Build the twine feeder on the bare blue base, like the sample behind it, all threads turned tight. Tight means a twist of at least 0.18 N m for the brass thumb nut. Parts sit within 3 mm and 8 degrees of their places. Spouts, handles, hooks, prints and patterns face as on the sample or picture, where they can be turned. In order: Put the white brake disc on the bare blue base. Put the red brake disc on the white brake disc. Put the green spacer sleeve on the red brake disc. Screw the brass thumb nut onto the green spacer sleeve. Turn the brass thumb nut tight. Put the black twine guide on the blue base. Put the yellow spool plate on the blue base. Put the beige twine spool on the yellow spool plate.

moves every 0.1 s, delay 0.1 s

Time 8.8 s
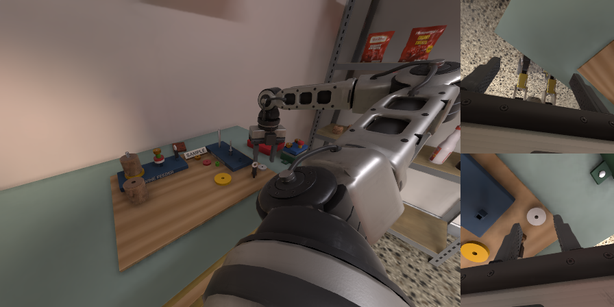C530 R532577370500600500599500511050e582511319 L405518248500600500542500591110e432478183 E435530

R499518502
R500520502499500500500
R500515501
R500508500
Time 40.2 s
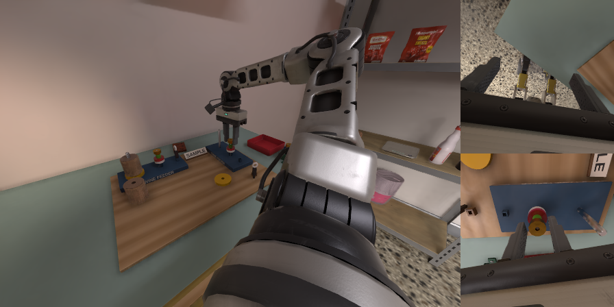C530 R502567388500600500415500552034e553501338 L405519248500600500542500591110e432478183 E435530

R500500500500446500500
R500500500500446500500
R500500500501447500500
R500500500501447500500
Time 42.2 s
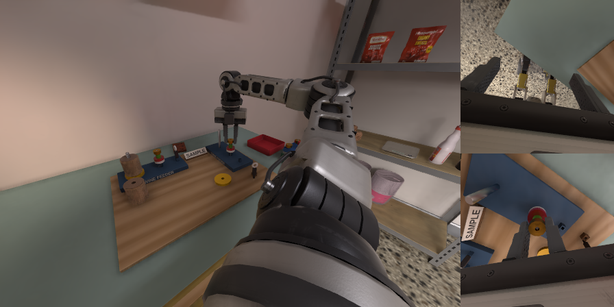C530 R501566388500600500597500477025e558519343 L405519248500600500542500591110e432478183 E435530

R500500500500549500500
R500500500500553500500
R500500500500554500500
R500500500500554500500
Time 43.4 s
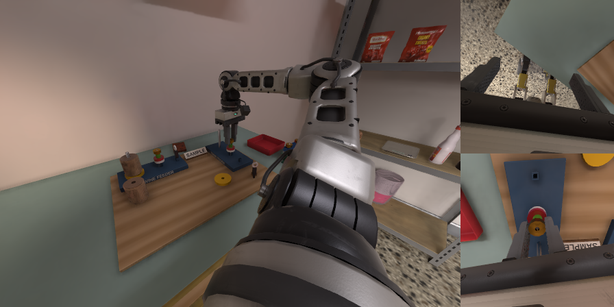C530 R501566388500600500424500435024e556509341 L405519248500600500542500591110e432478183 E435530

R500500500500554500500
R500500500500554500500
R500500500500554501500
R500500500500554501500
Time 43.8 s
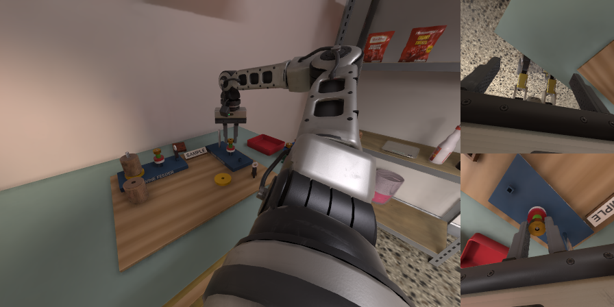C530 R501566388500600500400500508024e554504339 L405519248500600500542500591110e432478183 E435530

R500500500500554500500
R500500500500554500500
R500501500500553501500
R500501500500553500500
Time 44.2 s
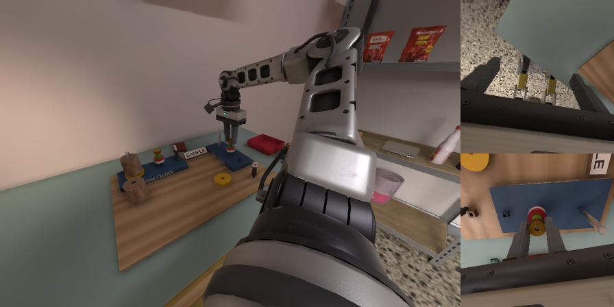C530 R501566388500600500444500583024e550496336 L405519248500600500542500591110e432478183 E435530

R500501500500552500500
R500501500500546500500
R500500500500536500500
R500500500500520500500
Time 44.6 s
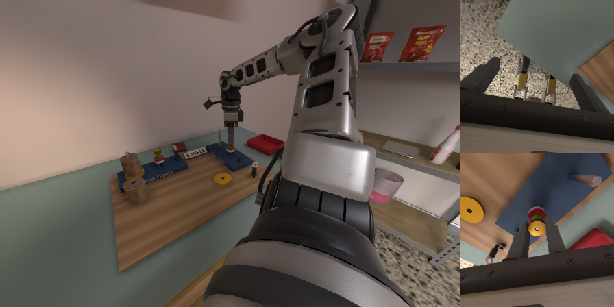C530 R501566388500600500505500600024e546492335 L405519248500600500542500591110e432478183 E435530

R500500500500507500500
hold
hold
R500500500500486500510
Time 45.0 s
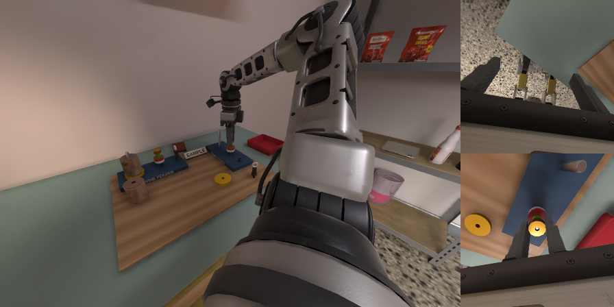C530 R501566388500600500523500597024e544490334 L405519248500600500542500591110e432478183 E435530

R500500500500471500500
R500500500500459500500
R500500500500451500500
R500500500500447500500
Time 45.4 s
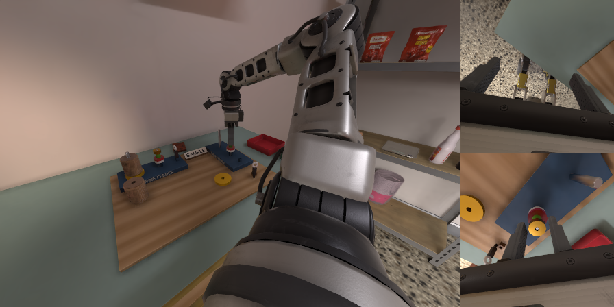C530 R501566388500600500477500597034e548495336 L405519248500600500542500591110e432478183 E435530

R500500500500446500500
R500500500500446500500
R500501500500446500500
R500500500500447500500
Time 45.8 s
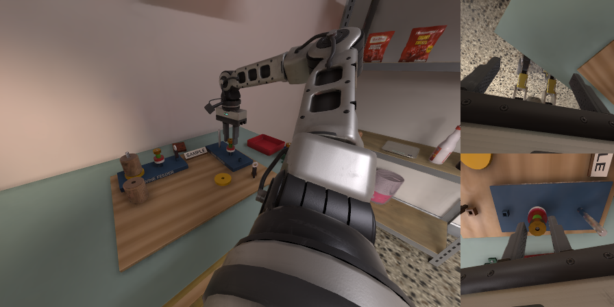C530 R502566388500600500415500552034e553501338 L405519248500600500542500591110e432478183 E435530

R500500500500447500500
R500500500500446500500
R500500500500446500500
R500500500500446501500
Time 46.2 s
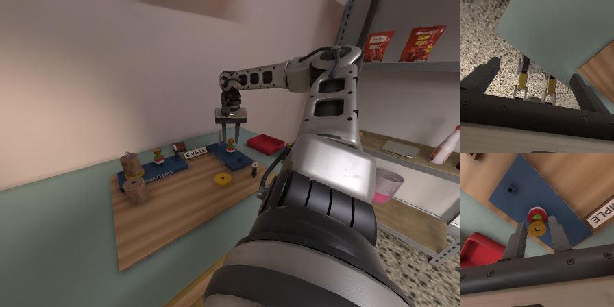C530 R502566388500600500403500476034e555507340 L405519248500600500542500591110e432478183 E435530

R500500500500446500500
R500501500501447500500
R499500500500447500500
R500500500500446500500
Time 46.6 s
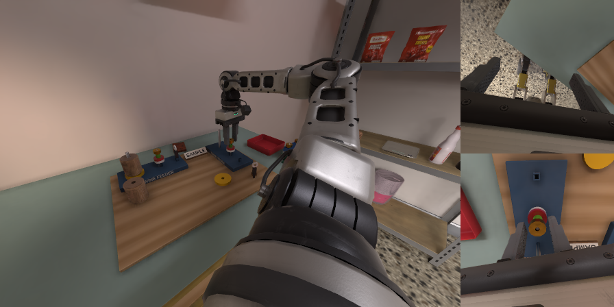C530 R502566388500600500449500414034e557511341 L405519248500600500542500591110e432478183 E435530

R500500500500446500500
R500500500500446500500
R500500500500446500500
R500500500500446500500
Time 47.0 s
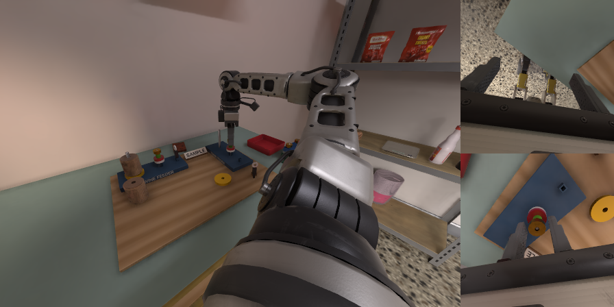C530 R501566388500600500525500403034e557515342 L405519248500600500542500591110e432478183 E435530

R500500500500447500500
R500501500500447500500
R500500500500448500500
R500500500500454500500
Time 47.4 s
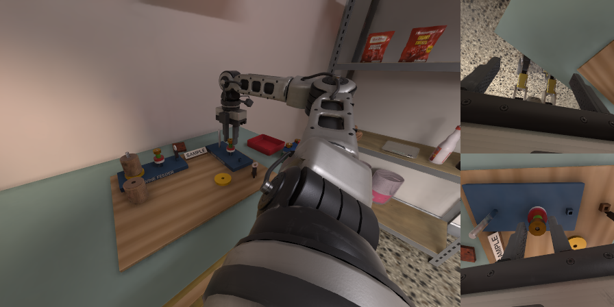C530 R501566388500600500581500441034e558518343 L405519248500600500542500591110e432478183 E435530

R500500500500466500479
R500500500500493500500
R500500500500520500500
R500500500500540500500
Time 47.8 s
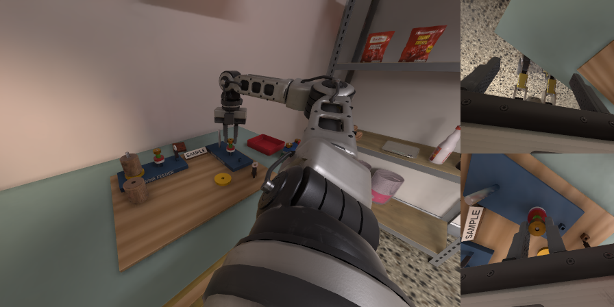C530 R501566388500600500597500478025e558519343 L405519248500600500542500591110e432478183 E435530

R500500500500550500500
R500500500500553500500
R500500500500553500500
R500500500500554500500e500496499
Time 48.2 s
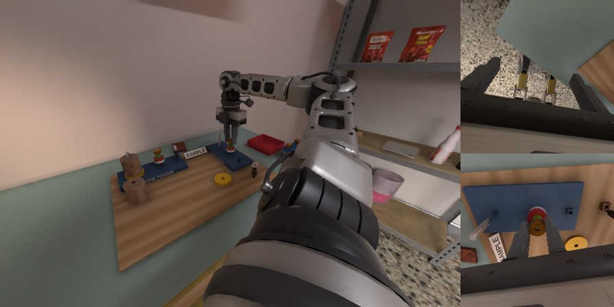C530 R502566388500600500559500419024e557516342 L405519248500600500542500591110e432478183 E435530

R500500500500554500500
R500500500500554500500
R500500500500554500500
R500500500500554500500
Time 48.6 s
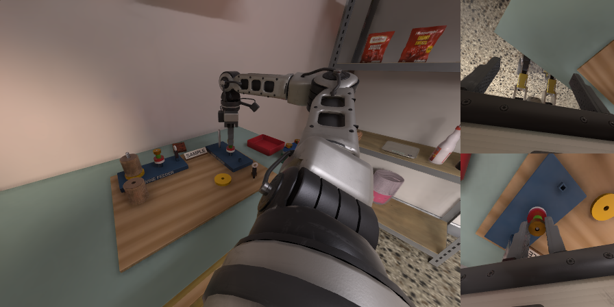C530 R501567388500600500493500400024e557514342 L405519248500600500542500591110e432478183 E435530

R500500500500554500500
R500500500499554500500
R500500500499553500500
R500500500500553500500
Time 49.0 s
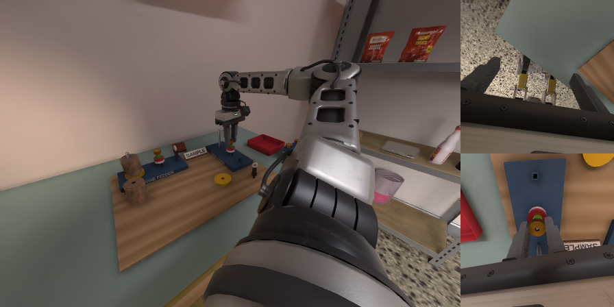C530 R501567388500600500418500443024e556509341 L405519248500600500542500591110e432478183 E435530

R500500500500552500500
R500500500500540500500
R500500500500526500500
R500500500500519501500
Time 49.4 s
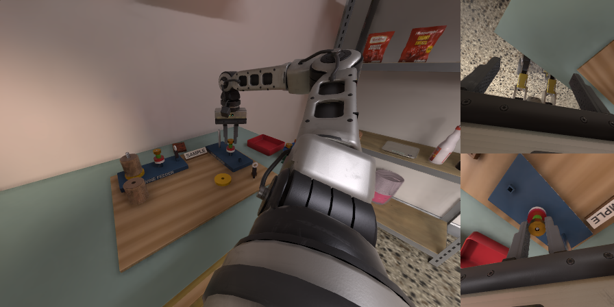C530 R501567388500600500400500504024e554505339 L405519248500600500542500591110e432478183 E435530

R500500500500517501500
R500500500500517500500
R500500500500520500500
R500501500500532501500
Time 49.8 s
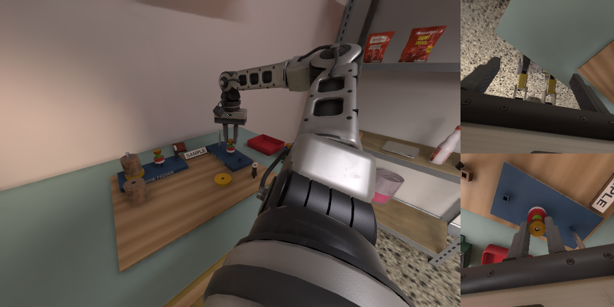C530 R501567388500600500405500530024e553503339 L405519248500600500542500591110e432478183 E435530

R500501500500546500500
R500501500500552500500
R500501500500553500500
R500501500500554500500
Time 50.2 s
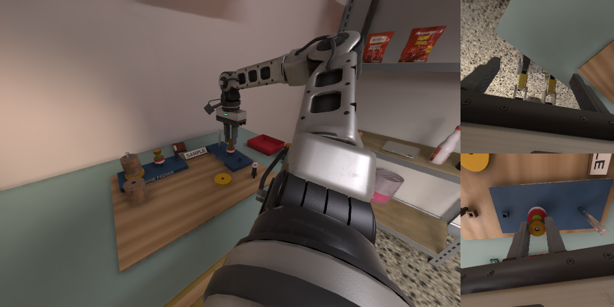C530 R501567388500600500443500583024e550497337 L405519248500600500542500591110e432478183 E435530

R500501500500553500500
R500501500500545500500
R500501500500533500510
R500501500500507500500
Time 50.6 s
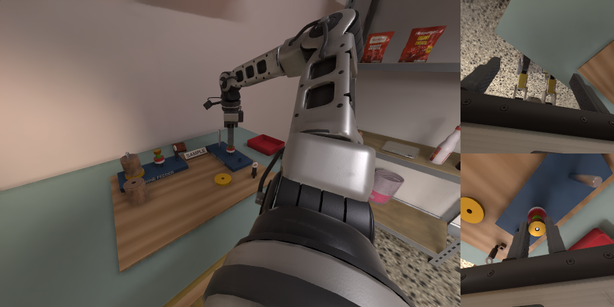C530 R501567388500600500505500600024e547493335 L405519248500600500542500591110e432478183 E435530

R500500500500482500500
R500499500500475501500
R500499500500479500500
R500500500500481500500
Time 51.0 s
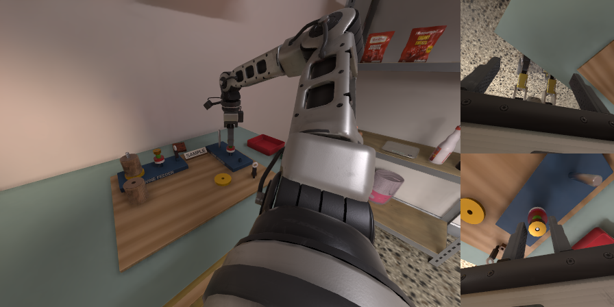C530 R501567388500600500492500600034e548494336 L405519248500600500542500591110e432478183 E435530

R500500501500482500500
R500500500500482500500
R500500500501480500500
R500500500501468500500
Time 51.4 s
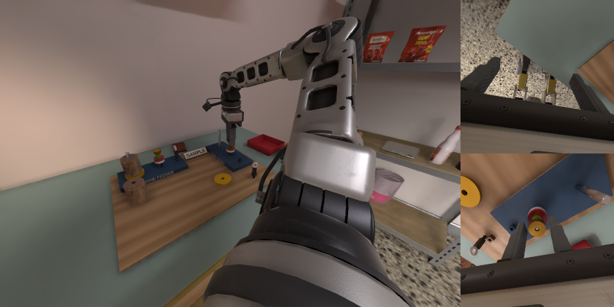C530 R502567388500600500468500595034e549496336 L405519248500600500542500591110e432478183 E435530

R500500500500455500500
R500500500500448500500
R500500500500446500500
R500500500500446500500
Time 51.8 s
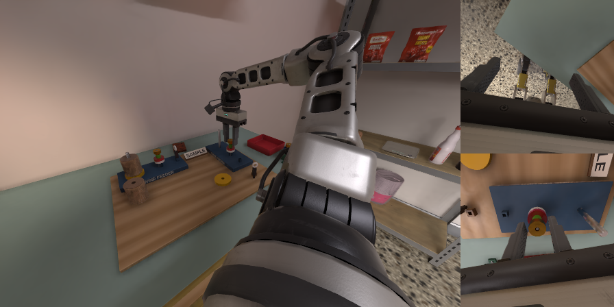C530 R502567388500600500415500552034e553502338 L405519248500600500542500591110e432478183 E435530

R500500500500446500500
R500500500500446500500
R500500500500447500500
R500500500500447500500
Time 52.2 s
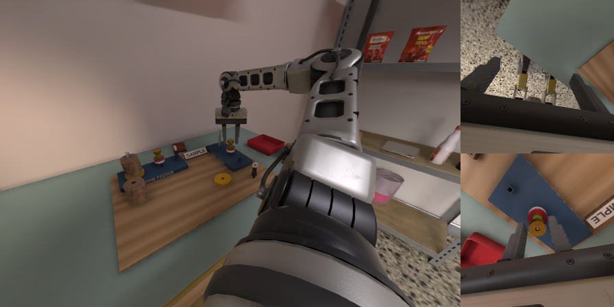C530 R502567388500600500401500485034e555506340 L405519248500600500542500591110e432478183 E435530

R500500500500446500500
R500500500500446500500
R500501500501446500500
R500501500500446500500
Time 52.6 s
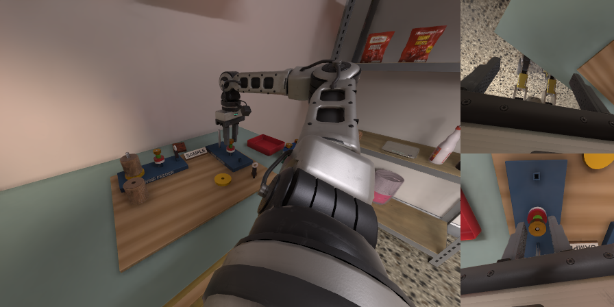C530 R502567388500600500449500414034e557512341 L405519248500600500542500591110e432478183 E435530

R500500500500447500500
R500500500500447500500
R500500500500446500500
R500500500500446500500
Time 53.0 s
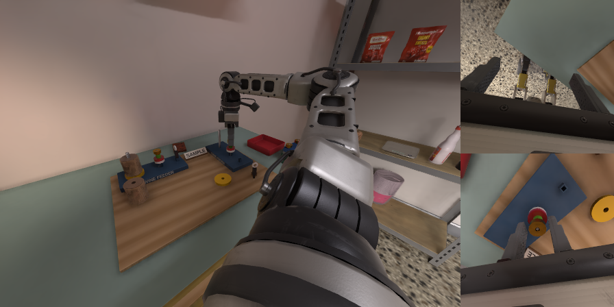C530 R502567388500600500525500403034e557516342 L405519248500600500542500591110e432478183 E435530

R500500500500446500500
R500500500500446500500
R500500500500448500500
R500500500500455500500
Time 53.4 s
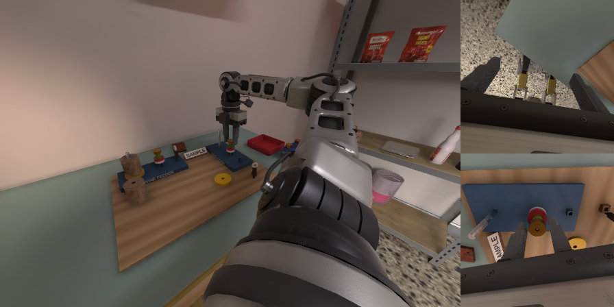C530 R502567388500600500587500450034e558518343 L405519248500600500542500591110e432478183 E435530

R500500500500464500500
R500500500500479500500
hold
hold
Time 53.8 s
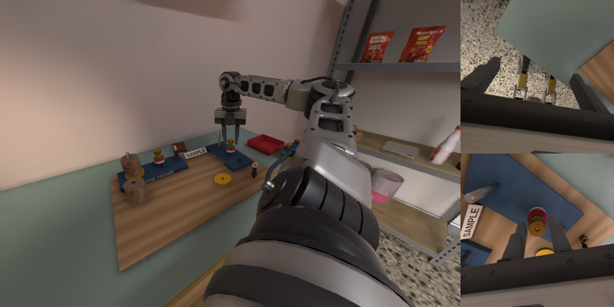C530 R502567388500600500600500491034e558519343 L405519248500600500542500591110e432478183 E435530

hold
R500500500500514500479
R500500500500529500500
R500500500500541500500
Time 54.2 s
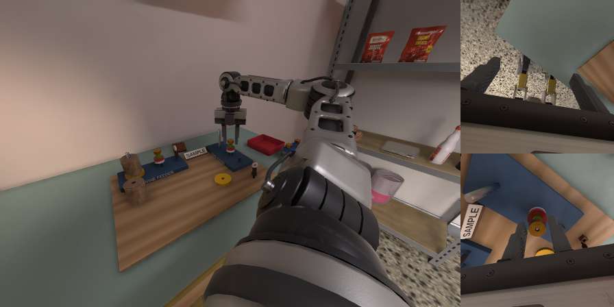C530 R502567388500600500597500477025e558519343 L405519248500600500542500591110e432478183 E435530

R500500500500549500500e500498499
R500500500500553500500
R500500500500554500500
R500500500500554500500
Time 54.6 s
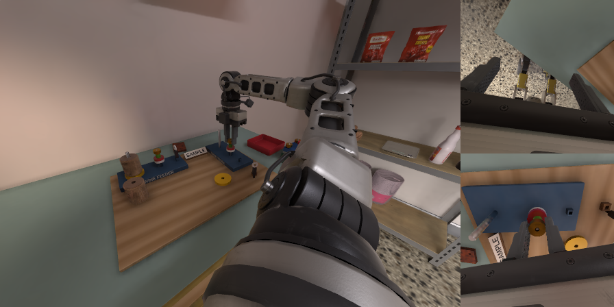C530 R502567388500600500566500425024e558517343 L405519248500600500542500591110e432478183 E435530

R500500500500554500500
R500500500500554500500
R500500500500554500500
R500500500500554500500
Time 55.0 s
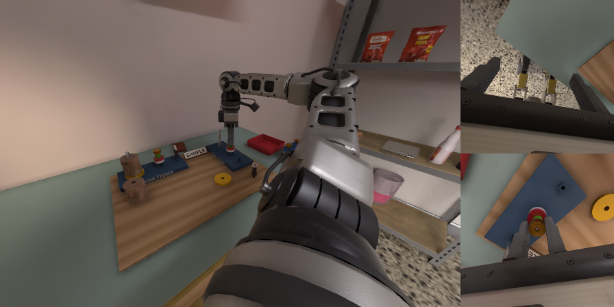C530 R502567388500600500483500401024e557513342 L405518248500600500542500591110e432478183 E435530

R500500500499554500500
R500500500499553500500
R500500500500553500500
R500500500500554500500
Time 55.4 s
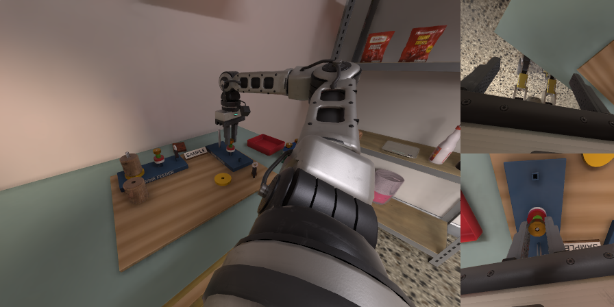C530 R502567388500600500424500435024e556510341 L405518248500600500542500591110e432478183 E435530

R500500500500554500500
R500500500500554500500
R500500500500554501500
R500500500500554501500
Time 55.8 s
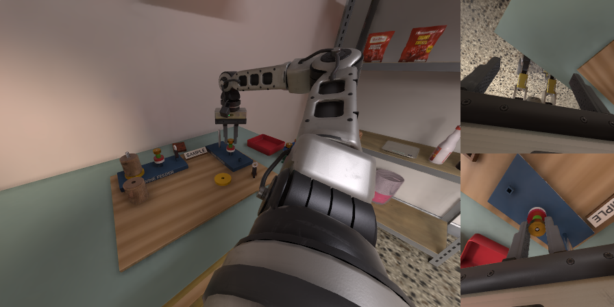C530 R501567388500600500402500518024e554503339 L405518248500600500542500591110e432478183 E435530

R500500500500554500500e495490497
R500500500500554500500
R500500500500553501500
R500500500500553501500
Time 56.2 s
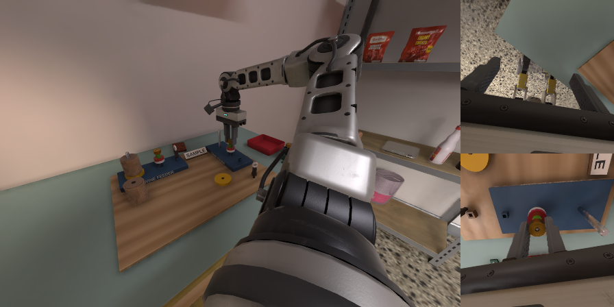C530 R501567388500600500436500577024e552500338 L405519248500600500542500591110e432478183 E435530

R500500500500552500500
R500500500500546500500
R500500500500534500510
R500500500500507500500
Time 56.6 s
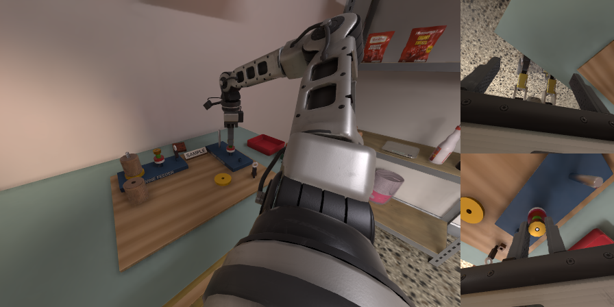C530 R501567388500600500511500599025e547493335 L405519248500600500542500591110e432478183 E435530

R500500500500480500500
R500500500500460500500
R500500500500450500500
R500500500500447500500
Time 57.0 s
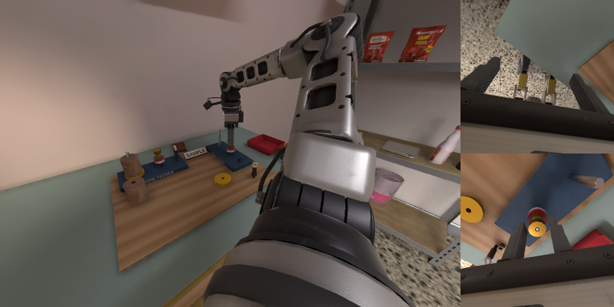C530 R501567388500600500477500597034e550497337 L405519248500600500542500591110e432478183 E435530

R500500500500447500500
R500500500500446500500
R500500500501446500500
R500500500501446500500
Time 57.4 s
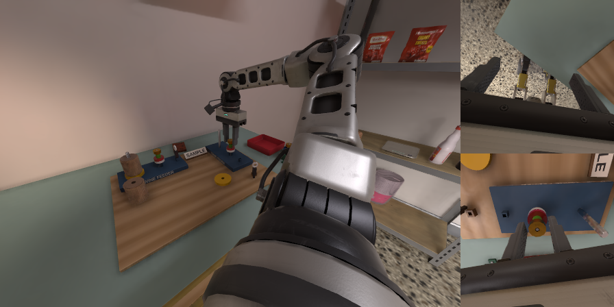C530 R501567388500600500415500552034e554503339 L405519248500600500542500591110e432478183 E435530

R500500500500446500500
R500500501500447500500
R500500500500447500500
R500500500500446500500
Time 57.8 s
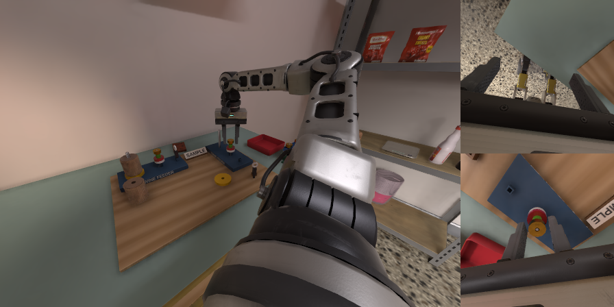C530 R501567388500600500403500476034e556508340 L405519248500600500542500591110e432478183 E435530

R500500500500446500500
R500501500500446500500
R500500500500446500500
R500500500500446500500
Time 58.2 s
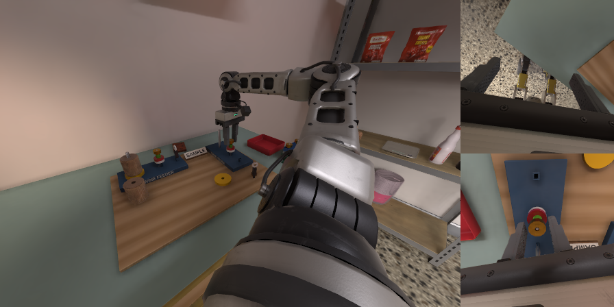C530 R501567388500600500441500420034e557512341 L405519248500600500542500591110e432478183 E435530

R500500500500447500500
R500500500500447500500
R500500500501446500500
R500500500501446500500
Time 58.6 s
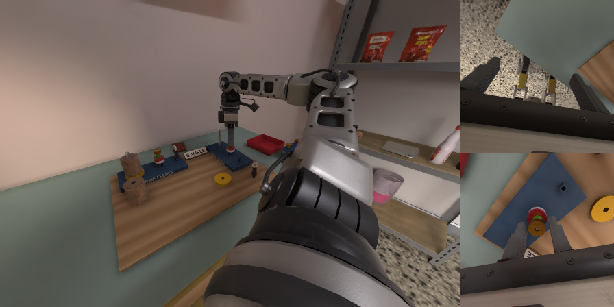C530 R501567388500600500515500401034e557516342 L405519248500600500542500591110e432478183 E435530

R500501500500446500500
R500500500500446500500
R500500500500448500500
R500500500500455500500
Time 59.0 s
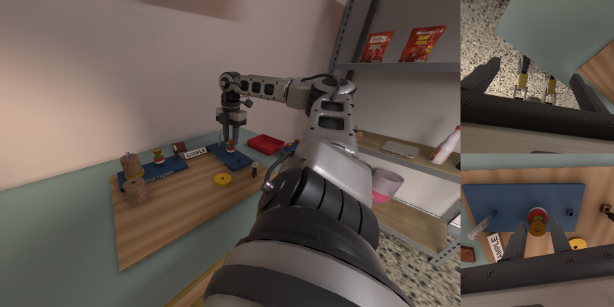C530 R501567388500600500587500450034e558519343 L405519248500600500542500591110e432478183 E435530

R500500500500467500479
R500500500500493500500
R500500500500520500500
R500500500500539500500
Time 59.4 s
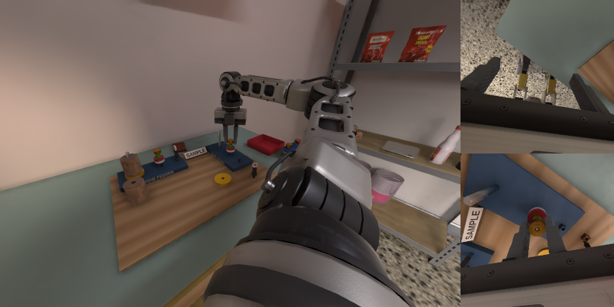C530 R501567388500600500597500477024e558519343 L405519248500600500542500591110e432478183 E435530

R500500500500549500500
R500500500500553500500
R500500500499554500500e499497500
R500500500499554500500
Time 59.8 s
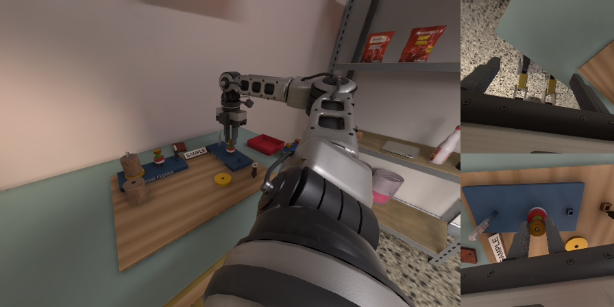C530 R502567388500600500559500419024e558517343 L405519248500600500542500591110e432477183 E435530

R500500500500554500500
R500500500500554500500
R500501500499554500500
R500501500499554500500
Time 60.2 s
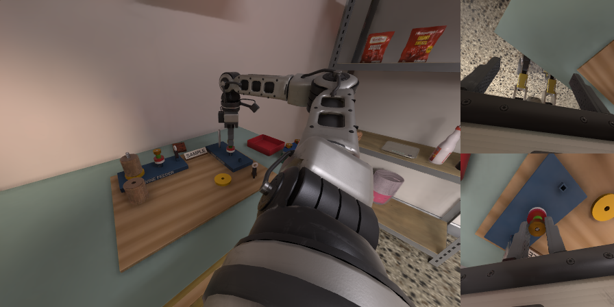C530 R502567388500600500483500401024e557514342 L405519248500600500542500591110e432478183 E435530

R500501500499554500500
R500501500499554500500
R500501500499554500500
R500501500499554500500
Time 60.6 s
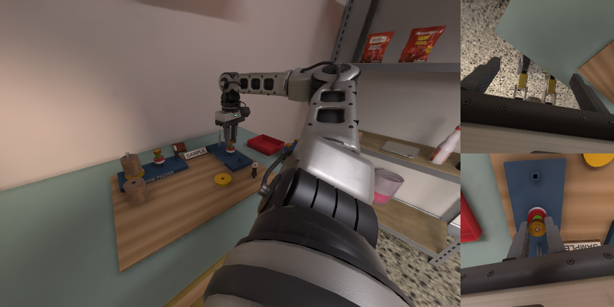C530 R501567388500600500424500435024e556511341 L405519248500600500542500591110e432478183 E435530

R500501500500553501500
R500501500500553501500
R500501500499554500500
R500501500499554500500
